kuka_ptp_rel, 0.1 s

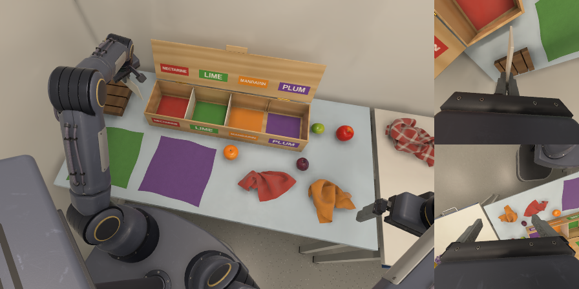R joints 22 -7 6 76 -19 104 -22, 305 -418 472, 0 0 -100, 0 100 0, 110. L joints -9 37 -43 80 -11 48 55, 530 468 204, 11 33 -94, -95 30 0, 3. Torso joints 567. Base. Camera 92 -141 1003, 39 19 -90, 44 -90 0

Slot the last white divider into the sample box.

L: PTP_REL {A1 -1.20, A2 -0.48, A3 0.55, A4 1.27, A5 -0.91, A6 -1.03, A7 -1.29}
L: GRIP(0.3)
